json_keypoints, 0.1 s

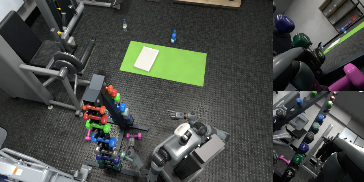R 349 -185 356, 52 58 -63, 41 47 78, 52, tips 17 12 123, 27 81 125, 6 81 124, -22 144 97. L 475 228 120, 50 -34 -80, -67 44 -60, 52, tips 17 -13 124, 27 -81 125, 6 -81 125, -13 -40 67. Base. Camera -115 509 2234, 43 -27 -86, -58 -81 -4
{"right": {"points": [287.3, -254.9, 431.8, 334.3, -202.4, 328.2, 364.2, -168.0, 384.5], "thumb": [16.9, 12.0, 123.1], "index": [26.7, 81.1, 124.8], "middle": [5.6, 80.9, 124.5], "ring": [-21.9, 144.1, 97.0]}, "left": {"points": [415.1, 268.5, 215.4, 451.1, 243.9, 98.0, 498.8, 212.2, 141.1], "thumb": [17.0, -12.8, 123.7], "index": [26.7, -80.9, 124.7], "middle": [5.6, -81.1, 124.5], "ring": [-13.1, -40.2, 66.8]}, "base": [0.0, 0.0, 0.000]}

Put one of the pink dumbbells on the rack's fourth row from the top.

{"right": {"points": [287.3, -254.9, 431.7, 334.3, -202.4, 328.1, 364.2, -168.0, 384.4], "thumb": [16.8, 12.0, 123.0], "index": [26.9, 81.2, 124.8], "middle": [5.6, 80.1, 124.4], "ring": [-22.1, 144.4, 96.7]}, "left": {"points": [430.5, 254.4, 196.4, 459.6, 234.2, 76.2, 509.6, 200.3, 115.7], "thumb": [17.1, -12.7, 123.8], "index": [26.6, -80.8, 124.7], "middle": [5.6, -81.0, 124.5], "ring": [-13.1, -39.9, 67.0]}, "base": [-0.1, 0.0, -0.001]}
